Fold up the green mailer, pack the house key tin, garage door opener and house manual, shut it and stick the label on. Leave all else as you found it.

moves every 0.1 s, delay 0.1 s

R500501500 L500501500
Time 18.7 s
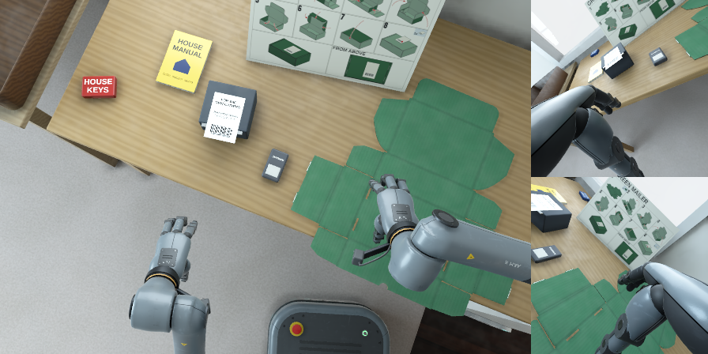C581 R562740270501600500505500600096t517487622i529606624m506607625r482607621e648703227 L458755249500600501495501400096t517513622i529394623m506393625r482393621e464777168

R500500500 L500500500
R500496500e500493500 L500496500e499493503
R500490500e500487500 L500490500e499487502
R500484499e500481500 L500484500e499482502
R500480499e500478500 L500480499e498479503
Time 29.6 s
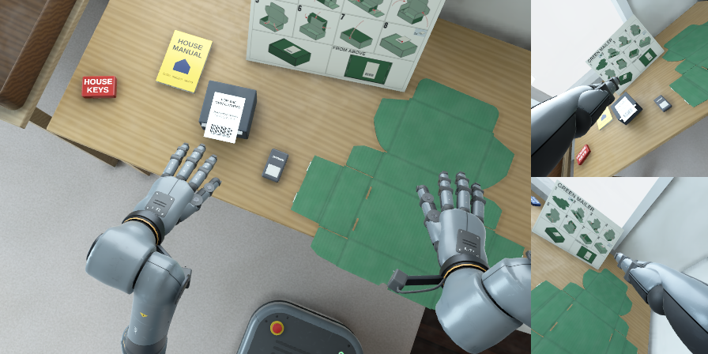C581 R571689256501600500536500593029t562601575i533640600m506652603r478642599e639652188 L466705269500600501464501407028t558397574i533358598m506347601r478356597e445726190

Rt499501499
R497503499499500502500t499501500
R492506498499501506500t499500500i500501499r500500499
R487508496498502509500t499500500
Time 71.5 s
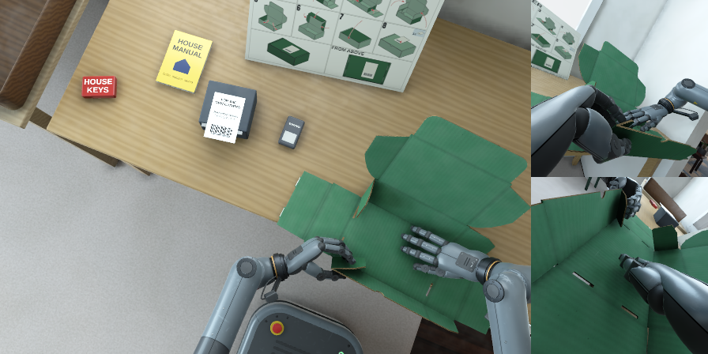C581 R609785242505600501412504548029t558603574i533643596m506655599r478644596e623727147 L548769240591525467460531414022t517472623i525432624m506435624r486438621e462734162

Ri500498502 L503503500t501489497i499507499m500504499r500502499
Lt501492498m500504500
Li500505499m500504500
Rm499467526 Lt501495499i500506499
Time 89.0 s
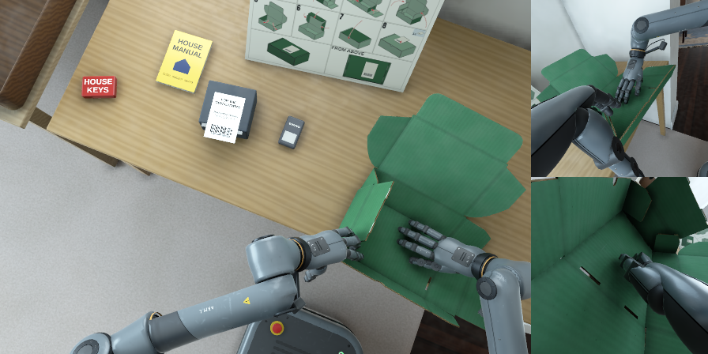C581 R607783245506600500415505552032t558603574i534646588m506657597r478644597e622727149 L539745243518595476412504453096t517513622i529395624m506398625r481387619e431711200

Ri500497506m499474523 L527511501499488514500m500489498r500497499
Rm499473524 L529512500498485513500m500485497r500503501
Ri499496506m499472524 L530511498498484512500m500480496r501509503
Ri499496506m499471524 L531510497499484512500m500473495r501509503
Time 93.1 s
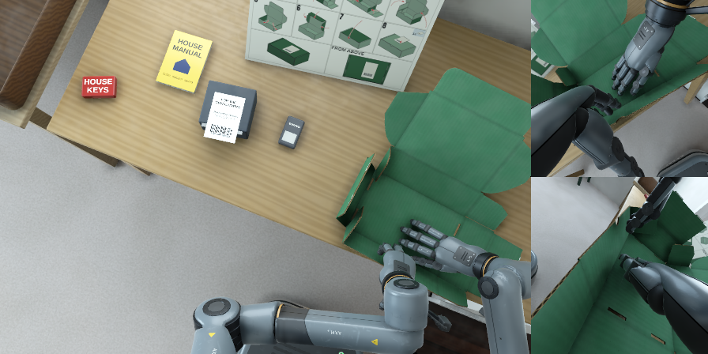C581 R608783245506600500415505553029t558603574i533643596m506654601r478644597e622727148 L572759234490594469466467412096t517511623i529396624m506396625r482396621e480728213

R508481495500502500500m499499501 L500496501m500498500
R510476492501506502500m500499500 L500495500
R509478488502509504500m500504494 L501495500
R509486484503513506500 L501495501
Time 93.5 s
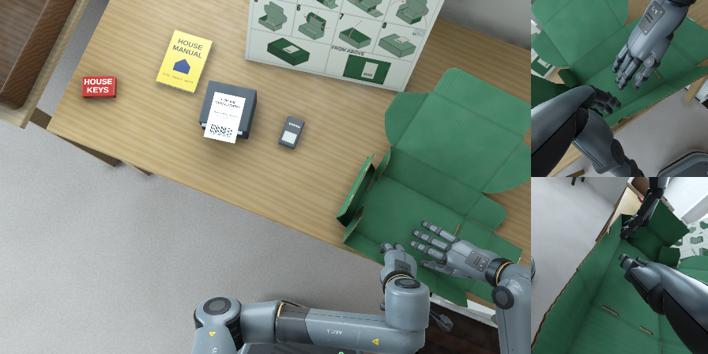C581 R611774243504600501418503558026t558603574i533643596m506648608r478644597e624726144 L572757234490594469466467412096t517513622i529394623m506393625r482393621e481728213

R509494483503516508500 L500495501
R508497483503517508500 L500495501
R507496484503517508500 L500495501
R506496484504516508500m500499500 L500495501
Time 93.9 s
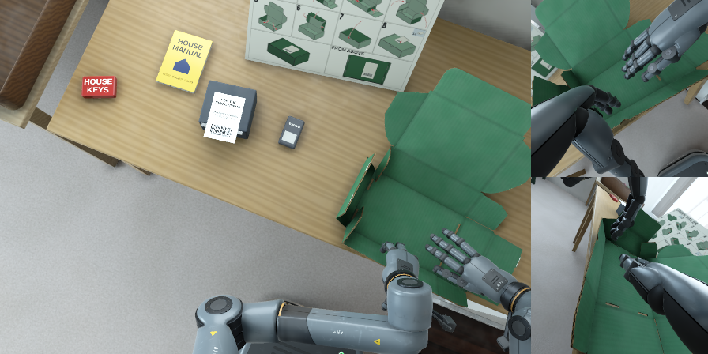C581 R614770236493600506435491575027t558603574i533643596m506650606r478644597e622728131 L572754234490594469466467412096t517513622i529394623m506393625r482393621e482727214

R505497484506515508500m500503496 L502497505500502500500
R504499484508514508500 L504500513500505500500
R502501484509513509500 L505501519500508500500
R501502485510512509500 L505501521500509499500
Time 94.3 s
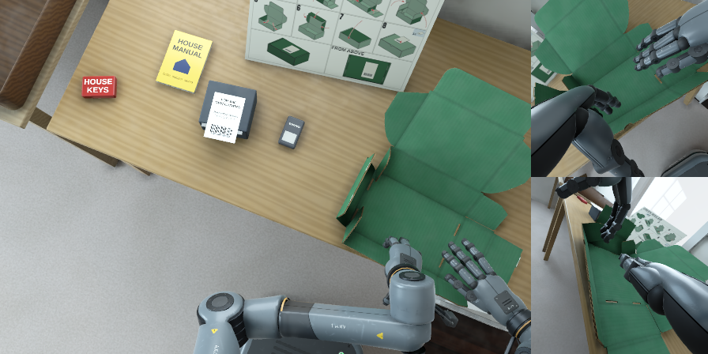C581 R616768229483597518455476586026t558603574i533643596m506649606r478644597e614730118 L573753238488594470461467414096t517513622i529394623m506393625r482393621e483726215

R501501486512512508500 L506502521500509499500e501490514
R501500486512512508500 L506502521500508499500
R501501489509510507500 L505501517500506499500
R500501495 L502501508
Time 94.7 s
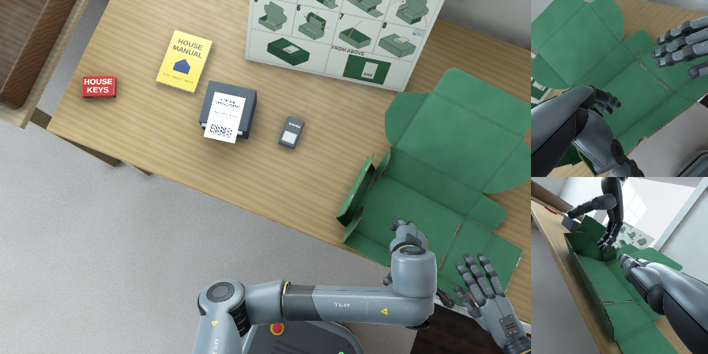C581 R616768224476589538475456587027t558603574i533643596m506650606r478644597e602730106 L575753247485595471450467420096t517513622i529394623m506393625r482393621e484722221

R500502499501501501500 L500501502500501500500
R500502500
hold
L500501500
hold
R499501500 L499501499
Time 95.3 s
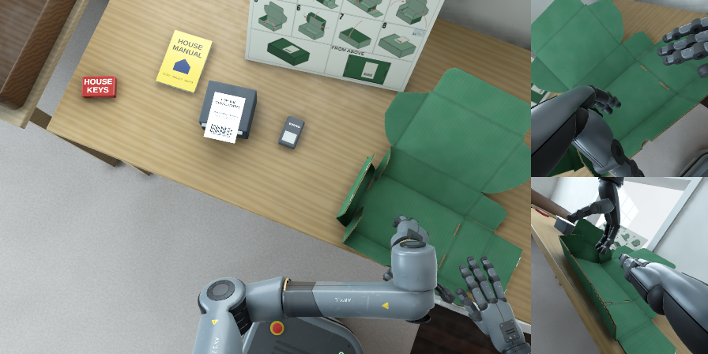C581 R616768223475588541478454586027t558603574i533643596m506650606r478644597e599730104 L575753248485595471449467421096t517513622i529394623m506393625r482393621e484721222

hold
L499500499
hold
Rm500499500
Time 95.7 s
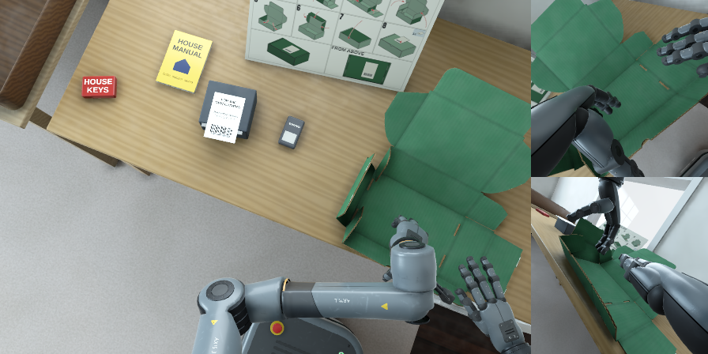C581 R616768223475588541478454586027t558603574i533643596m506650606r478644597e599730104 L575752248485595471449467421096t517513622i529394623m506393625r482393621e484722222

Rm500503496
Rm500504495 L502508499499498500500
L508524498495494500500
L510536498493492500500
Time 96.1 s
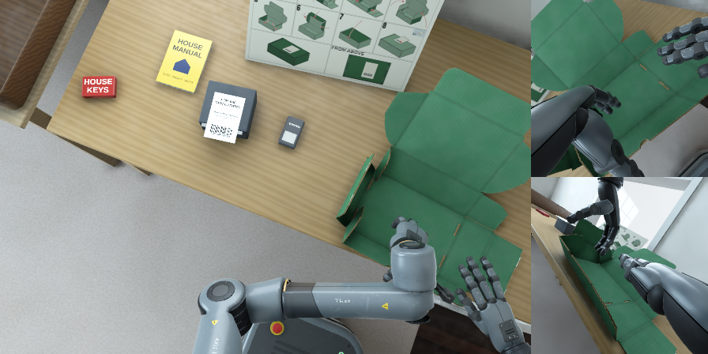C581 R616768223475588541478454586026t558603574i533643596m506649606r478644597e599730104 L576755248486594469450466420096t517513622i529394623m506393625r482393621e484722221

L507534500495494500500
L503527501498497500500
L502522501
L501518501
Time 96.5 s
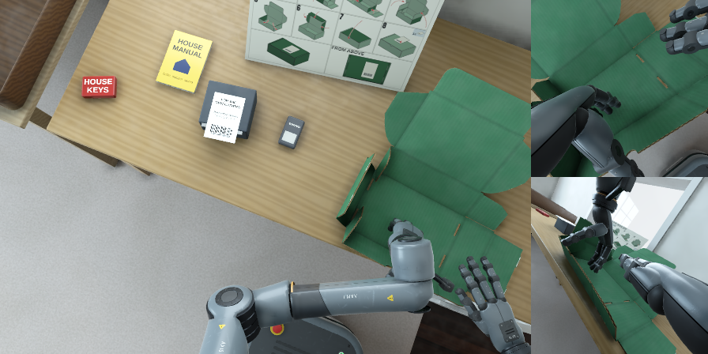C581 R616768223475588541478454586027t558603574i533643596m506650606r478644597e599730104 L579769248488592462457460419096t517513622i529394623m506393625r482393621e487724218

L500512501
L500508500
Lm500499500
Rm500499500 L499505499
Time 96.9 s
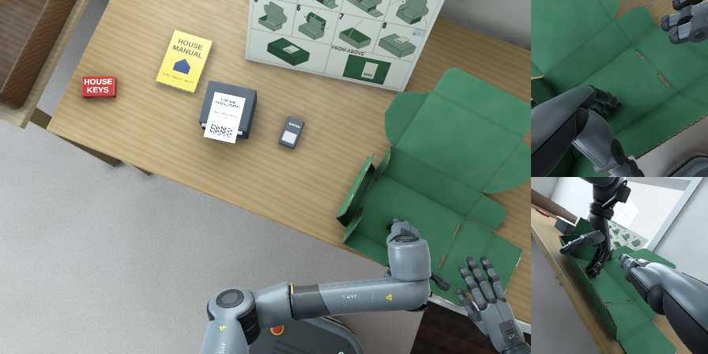C581 R616768223475588541478454586027t558603574i533643596m506650606r478644597e599730104 L579772248488592463457462418096t517513622i529394623m506395625r482393621e487725217

Rm500503496 Lm500497500
Rm500504495
R500501500 L499505499
L499507499m500496500
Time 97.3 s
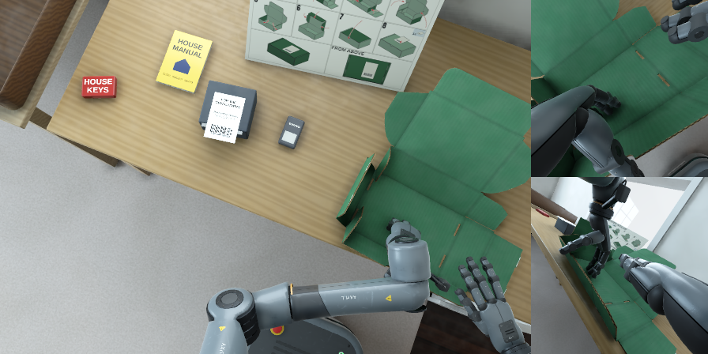C581 R616768223475588541478454586026t558603574i533643596m506649606r478644597e599730104 L579772248488592464457462418096t517513622i529394623m506395625r482393621e487725217

L499508499
L499508499m500495500
Lm500494500
hold
Lm500493499
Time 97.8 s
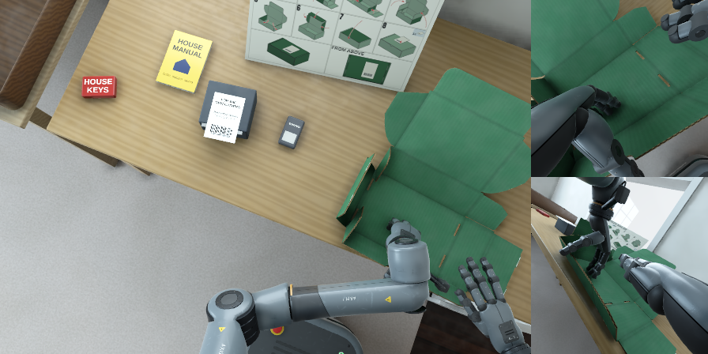C581 R616768223475588541478454586027t558603574i533643596m506650606r478644597e599730103 L579772248489593465457463418096t517513622i529394623m506396625r482393621e487725217

Lt502482502
Lt504470503
Lt505462502m500493500
Rm500499500 Lt505465498
R501502501m500503496 Lt506467496
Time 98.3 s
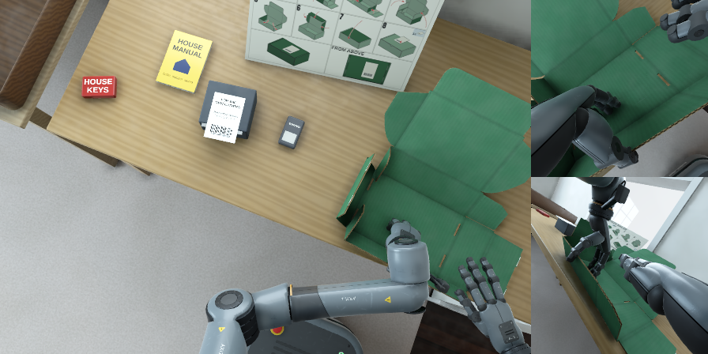C581 R616767223475588541478454586027t558603574i533643596m506649606r478644597e599730103 L579772248489593464456463418074t519484625i529394623m506394624r482393621e487725217

Rm500504495 Lt506468492
Lt505472491
Lt503482494
Lt501497500
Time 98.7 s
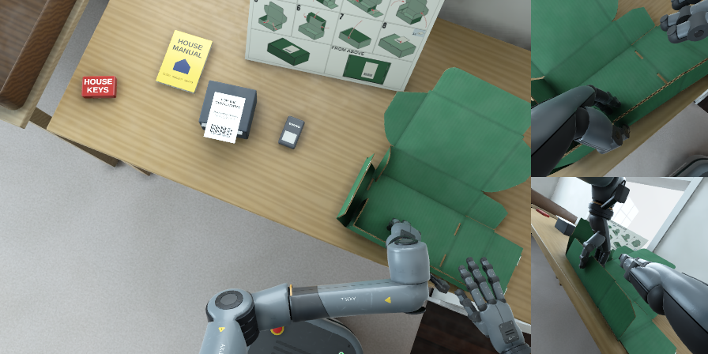C581 R616768223475588541478454586027t558603574i533643596m506649606r478644597e599730103 L579772248489593465456464418041t525451619i529394623m506394624r482393621e487725217

hold
hold
R500502501 L493509498t497524505
R499502500501499500500 L486509494497499501500t498520503
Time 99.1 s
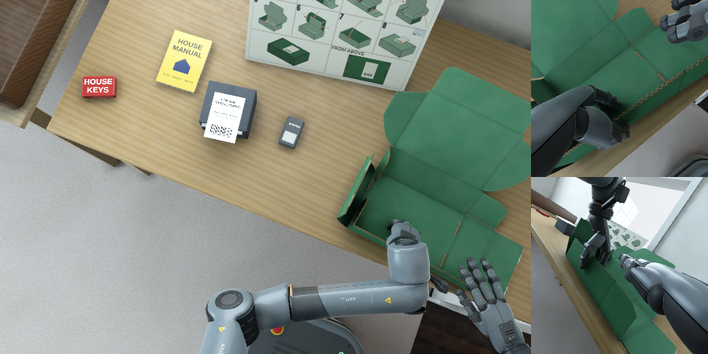C581 R616768223475588541478454586027t558603574i533643596m506650606r478644597e599730103 L579772248489593465456464418042t525452620i529394623m506393624r482393621e487725217

R498502499501498501500 L481509493497498502500t498519502
R498502499m500499500 L479509493t499506501
R498502500m500503496 L479510494496498503500t500499501
R498502501500499500500m500504495e497500501 L485510496t500496500
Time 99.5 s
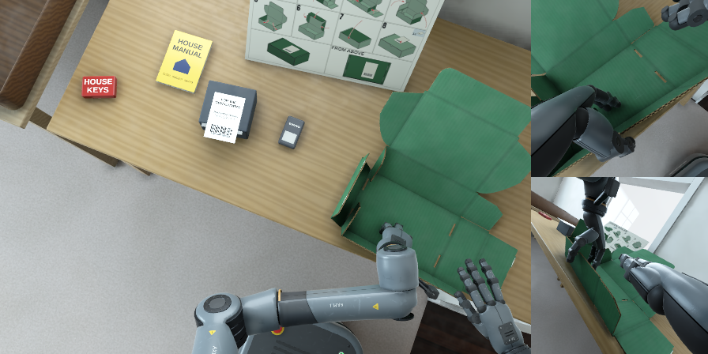C581 R615768222474587541477453585026t558603574i533643596m506648608r478644597e599730103 L573772245490593466456465417066t523472624i529394623m506385623r482393621e480727214

L491510497496498503500t500496500
Lt500497500
R501502500
hold
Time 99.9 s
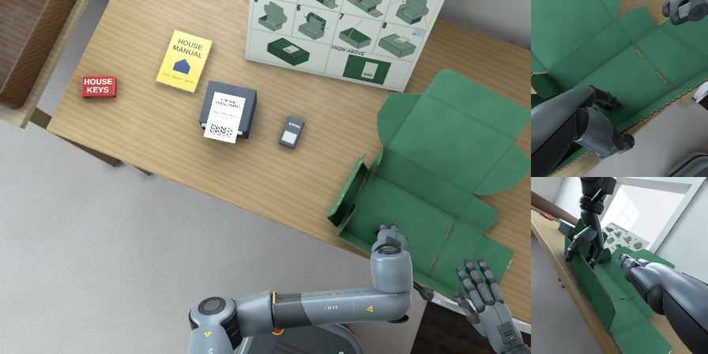C581 R615768222473587541476453585027t558603574i533643596m506650606r478644597e598730104 L572772245491593466457465417063t523468624i529394623m506385622r482393621e479727214

Lt501498499
L500502501500500500500t501497498
Lt500499498
hold
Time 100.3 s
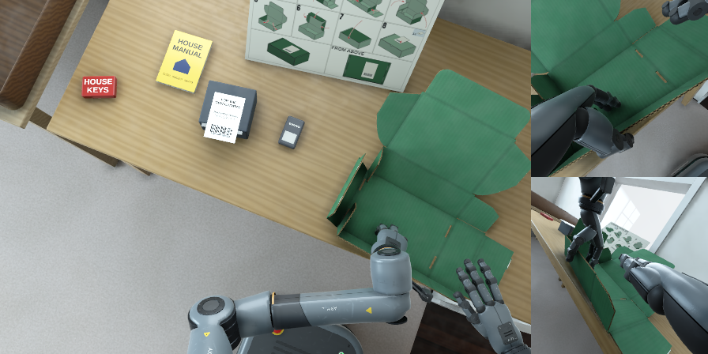C581 R615768222473587541476453585027t558603574i533643596m506650606r478644597e598730103 L572772245491594468456467416059t523466623i529394623m506387624r482393621e478727213

Lt500500499
Lt500501501
Rm500499500 Lt500501502
R501501499m500503496 L501505500497500501500
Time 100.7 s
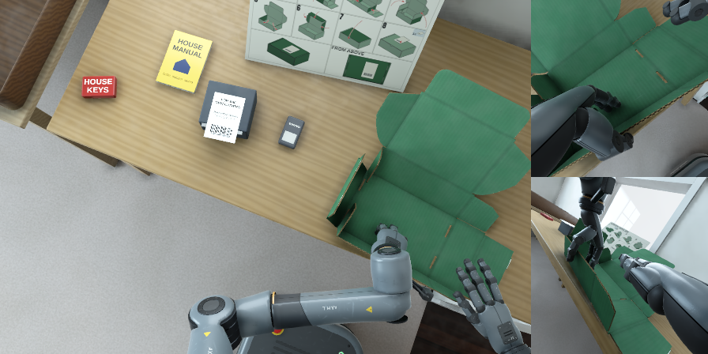C581 R615768222473587541476453585026t558603574i533643596m506649607r478644597e598730103 L572772245491594466457466417060t523468623i529394623m506388624r482393621e479727214

R501500499500501500500m500504495 L502508500495499503500
R500501499 L497510497495498503500t501497500
R499502500500500501500 L490510494t501493498
R498502500501499501500 L483510492496499502500
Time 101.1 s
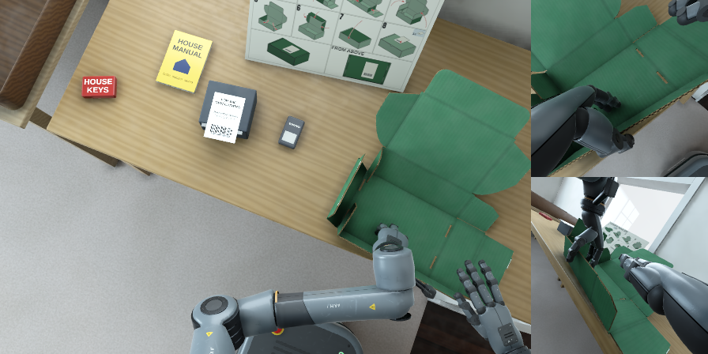C581 R615768221473587541477453585027t558603574i533643596m506649606r478644597e598729103 L572772245490593464458464417060t523467624i529394623m506387623r482393621e480727214

R498502500501498501500 L479510492496498503500t500499499
R497502500 L479510492t500503501
R498502500500499500500 L480510492496498503500t500505501
R498502500501499501500 L480510492495497502500
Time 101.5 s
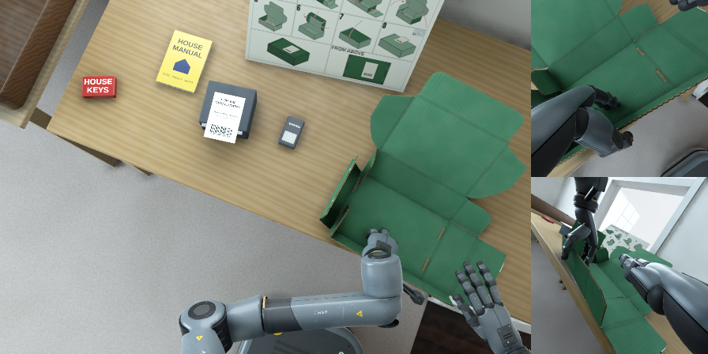C581 R614768221472586542476452584027t558603574i533643596m506650606r478644597e598729103 L566772242491593465459464416059t524465623i529394623m506384622r482393621e474728211

R498502499501499501500 L480510491
R498502499 L480510491496498503500
R498501500500499501500 L479510492496498503500
R498501500m500499500 L484509494495498503500
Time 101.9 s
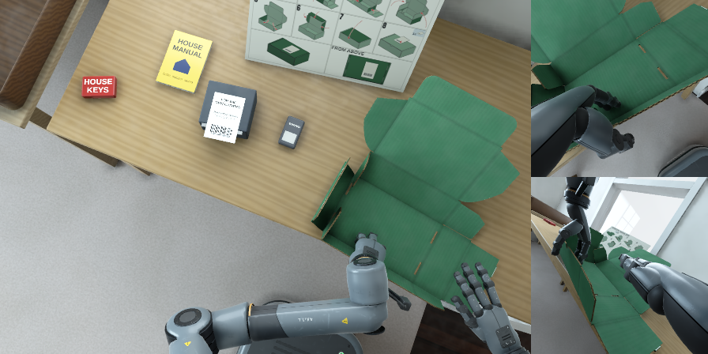C581 R613768220470586542476450583027t558603574i533643596m506650606r478644597e598729102 L559772239492593465460465415062t524467624i529394623m506383622r482393621e468728208

R500502500500499500500m500503496 L491509496495498503500
R500502501m500504495
hold
hold
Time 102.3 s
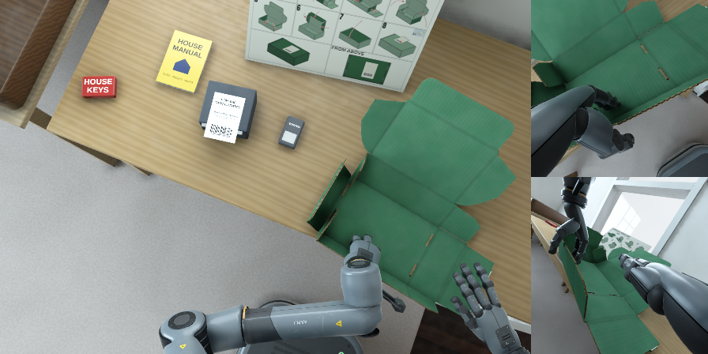C581 R613768220469585542475450583026t558603574i533643596m506649606r478644597e598729102 L557772238492593464461464415062t524467624i529394623m506383622r482393621e465728206

hold
Rt501500500i500499501
Rt514488507i499494507m500502498r500499501
Rt523462524i498484515m500490507r501493508
Rt509432541i497476520m500475516r502485514
Rt471413543i497475517m500462517r503470520
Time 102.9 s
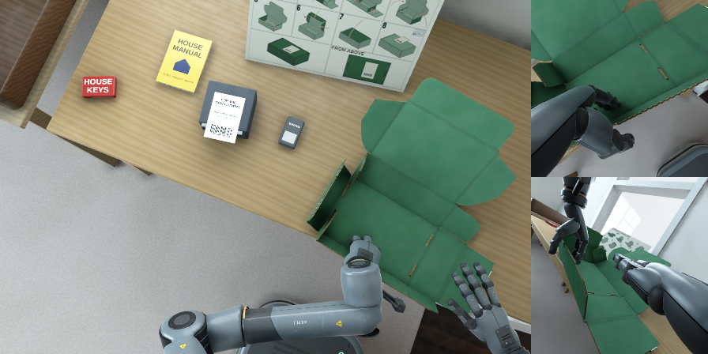C581 R613768220469585542475450583035t572591582i532636604m506648607r478642599e598729102 L557772238492593464461464415062t524467624i529394623m506383622r482393621e465728206

Rt445422526i498484510r502477514
Rt448449508i499487507m500484504r502483508
Rt471474498m500493501r501490504
Rt487489497
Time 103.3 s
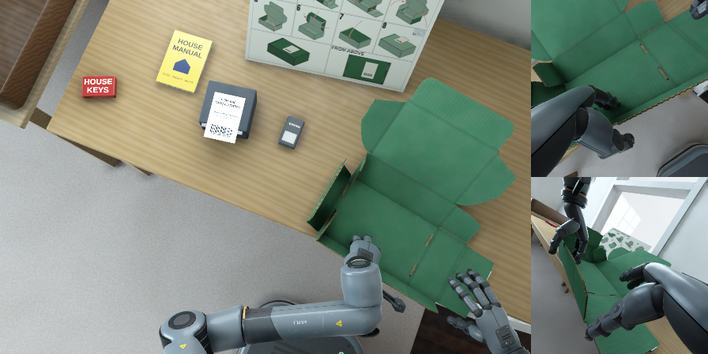C581 R613768220469585542475450583096t530498625i530611621m506611624r481614619e598729102 L557772238492593464461464415062t524467624i529394623m506383622r482393621e465728206

Rt494500500i499495502m500497500r500495501
R498501506495500498500t497509501i499488502m500493500r501492500 L496510498
R496500513489499496500t499511501i498484501m500488500r501488500 L495511498
R496499518485499494500t500511500i499488500m500488500r501488500
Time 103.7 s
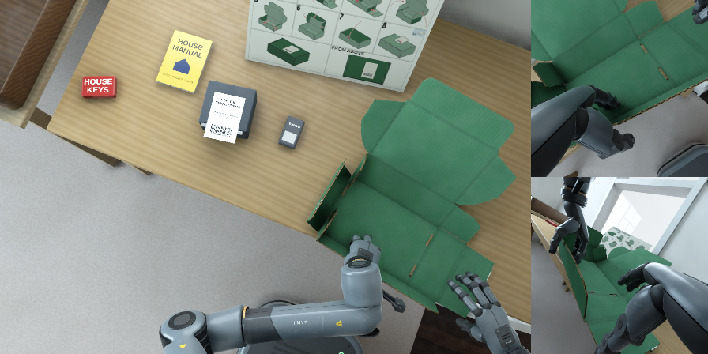C581 R612768221470587540474453584095t517492623i529602625m506605625r482604621e599729103 L557772238492593464461464415062t524468624i529394623m506383622r482393621e465728206

R496499519484499494500t500511500i499490500m500488500r501488500 L495512498
R495499519484499494500t500512500i500495500m500488500r501488500
R495499519484499494500t500507500i500496500m500490500r500495500
R495499520484499494500t500505500i500496500m500495500r500495500
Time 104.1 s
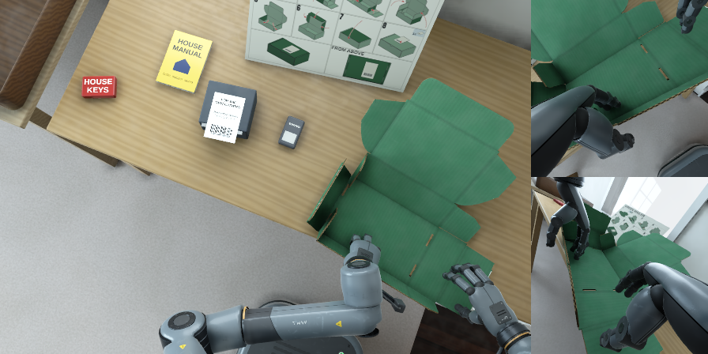C581 R611768228478596518470476592065t517506624i527586625m506589625r484588621e606731113 L557772238492593465461465415062t524468624i529394623m506384622r482393621e465728206

R495500519484500494500t500504500i500498500m500499500r500497500
R495500519484500494500t500499500i500500499m500499500r500499500
R495500519484499494500t500503500i500498500m500498500r500498500
R497506514488499496500t499500500i500499500m500499500r500499500
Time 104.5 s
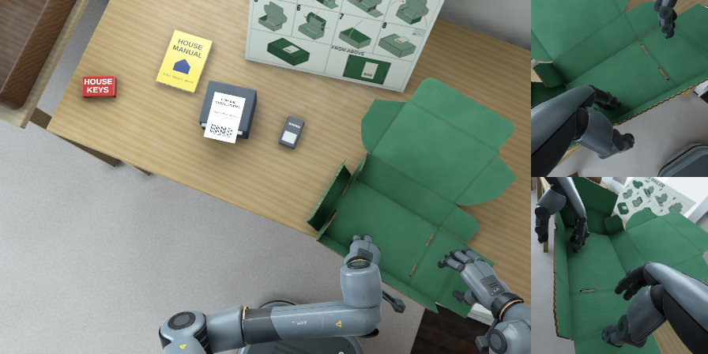C581 R609767235487599494468502595056t517511624i527583625m506584625r484584621e613732129 L557772238492593465461465415062t524467624i529394623m506384622r482393621e465728206

R498516507494499498500
R499521502t500499500
R500521501t500499500
R500517501
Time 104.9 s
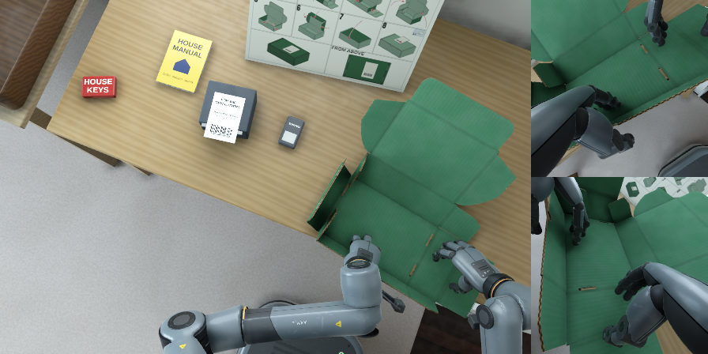C581 R608772238491598482467514593054t517512624i527582625m506583625r484583621e615731137 L557772238492593465461465415062t524467624i529394623m506384622r482393621e465728206

R499513502
R499509502
hold
L496512498
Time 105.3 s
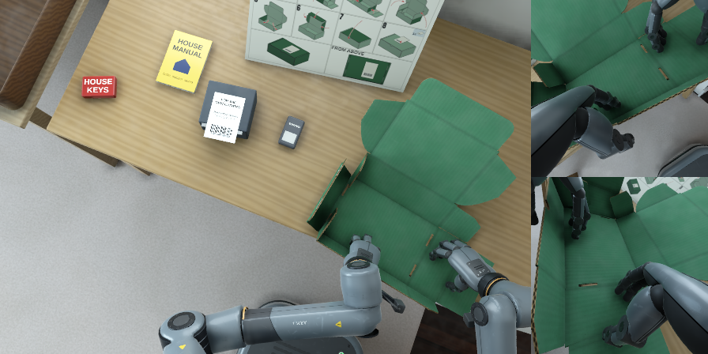C581 R608776238491598484467513594054t517511624i527582625m506581624r484582621e614732137 L557772238492593465461465415062t524467624i529394623m506383622r482393621e465728206

hold
R500506499498500500500m500503501
L497508500
Rm500503501 L499504504
R500506500r500501501 L502501509495502503500
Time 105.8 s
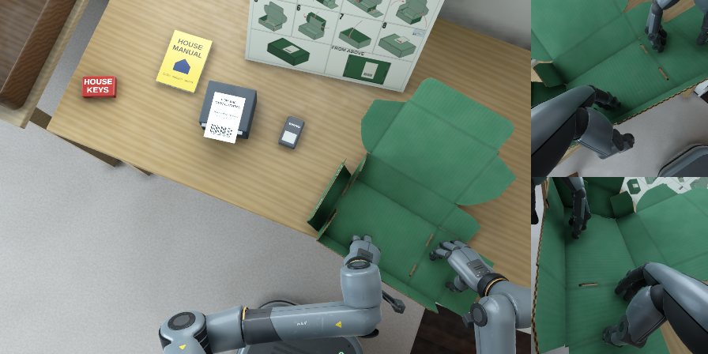C581 R608776238492598484467513594054t517511624i527582625m506581624r484582621e614732136 L557772238492593465461465415062t524468624i529394623m506383622r482393621e465728206

Rm500504502 L506499514496506502500
L508499516497507501500
Rm500505502 L508500514498506501500
Rm500506502r500503500 L505504509499504500500
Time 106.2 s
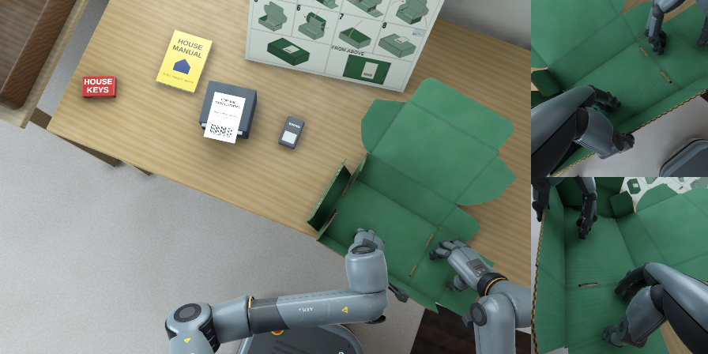C581 R608776238492598484467513594054t517511624i527582625m506580624r484581621e614732136 L559771243487592462456460419060t524468624i529394623m506389624r482393621e469727211

L502508504500502500500t500497500
Rm500507501 L500509501t500493498
Rr500502500 Lt501489497
Lt501491497
